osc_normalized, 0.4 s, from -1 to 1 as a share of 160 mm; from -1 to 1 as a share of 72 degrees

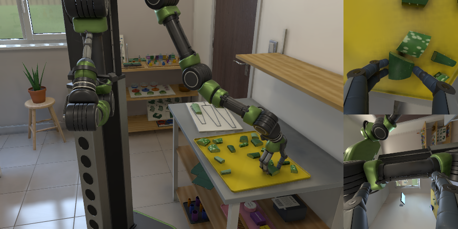R 117 -264 1323, -57 81 14, -12 9 -99, 126, tips 0 -75 146, 12 74 147, -12 74 147. L 629 214 825, 0 0 -100, 61 80 0, 50, tips 0 34 146, 12 -33 147, -12 -33 147. Base. Camera 784 -940 1530, -45 80 -39, 87 49 0

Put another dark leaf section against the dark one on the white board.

[0.000, 0.000, 0.000, 0.000, 0.000, 0.000, -1.00, 0.000, 0.000, 0.000, 0.000, 0.000, 0.000, 0.000, 0.000, 0.000, -0.001, 0.000, -0.017, 0.000, 0.000, 0.000, 0.50, 0.000, -0.032, -0.005, 0.000, 0.024, -0.006, 0.000, 0.022, -0.006, 0.000, 0.000, 0.000]
